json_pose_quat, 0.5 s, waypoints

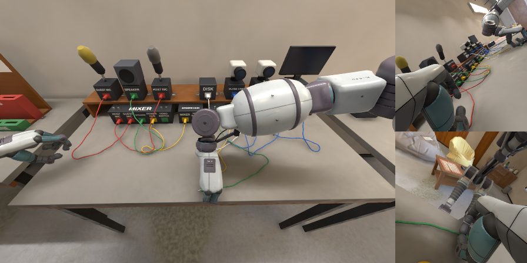R 432 -46 0, -1 0 -100, -100 3 1, 0, tips 24 45 134, 28 67 136, 9 55 93. L 549 511 67, 32 -39 -86, -53 68 -51, 9, tips 24 -38 133, 26 -79 135, 8 -54 93. Base. Head 0 45. Camera 246 0 484, 71 0 -71, 0 -100 0
{"right": {"position": [0.432, -0.046, 0.000], "rotation": [0.002, 0.696, -0.718, -0.002], "gripper": 0.000, "thumb": [0.024, 0.045, 0.134], "index": [0.028, 0.067, 0.136], "middle": [0.009, 0.055, 0.093]}, "left": {"position": [0.549, 0.511, 0.067], "rotation": [0.088, -0.317, 0.911, -0.246], "gripper": 0.009, "thumb": [0.024, -0.038, 0.133], "index": [0.026, -0.079, 0.135], "middle": [0.008, -0.054, 0.093]}, "base": [0.000, 0.000, 0.000], "head": [0.000, 0.785]}

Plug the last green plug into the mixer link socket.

{"right": {"position": [0.432, -0.046, -0.001], "thumb": [0.025, 0.053, 0.130], "index": [0.029, 0.061, 0.133], "middle": [0.009, 0.054, 0.087]}, "left": {"position": [0.550, 0.511, 0.067], "thumb": [0.024, -0.038, 0.134], "index": [0.026, -0.080, 0.135], "middle": [0.008, -0.054, 0.092]}}
